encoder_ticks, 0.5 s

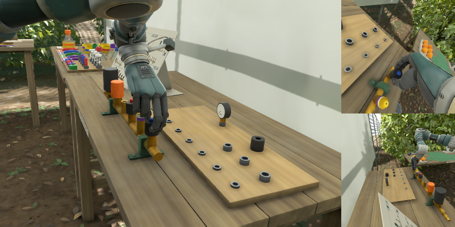R joints 113 45 -119 120 -94 106 -19, 436 -221 105, -1 0 -100, -1 -100 0, 26, tips 16 26 124, 24 67 125, 6 67 125, -10 41 57, -21 40 52. Torso joints 663. Base. Camera 143 -802 369, 48 81 -34, 87 -49 4
3331,2558,689,3418,976,3259,1829,26,16,26,124,24,67,125,6,67,125,-10,41,57,-21,40,52,663,0,0,2048

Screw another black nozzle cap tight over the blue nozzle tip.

3298,2538,686,3169,1343,3266,2335,11,17,46,118,22,58,122,6,59,122,-11,42,56,-22,42,51,663,0,0,2048
